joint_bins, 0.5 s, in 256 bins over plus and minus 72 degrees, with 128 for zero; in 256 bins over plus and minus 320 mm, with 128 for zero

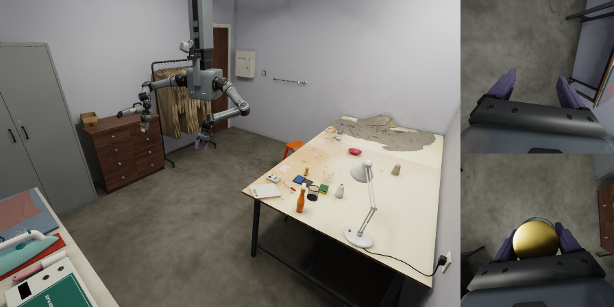R joints 66 62 -76 108 -77 -28 -35, 490 -348 359, 29 -9 -95, -25 -97 1, 70. L joints 45 58 -78 117 -44 -52 10, 439 242 264, 48 -1 -87, 81 -36 45, 82. Torso joints 633. Base. Camera 1863 1293 1125, -78 -42 -46, -48 88 1

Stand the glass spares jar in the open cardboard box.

128 128 128 128 128 128 128 164 128 128 128 128 128 128 128 223 128 132 100 125
